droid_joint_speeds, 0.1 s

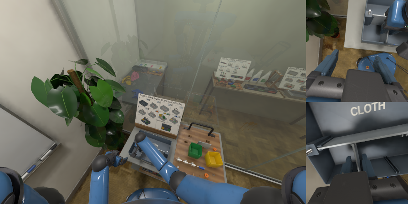R joints -41 16 75 0 -90 62, 419 83 131, 0 0 -100, -35 -94 0, 28. L joints 11 -29 134 10 -82 -35, 346 229 238, 42 -9 -90, -39 -92 -9, 94. Torso joints 815. Base. Camera 112 0 994, 71 0 -71, 0 -100 0

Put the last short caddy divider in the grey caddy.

[0.00, -0.01, 0.10, 0.00, -0.09, 0.00, 0.70, 0.00, 0.00, 0.00, 0.00, 0.00, 0.00, 0.00, 0.000, 0.000, 0.000, 0.00]
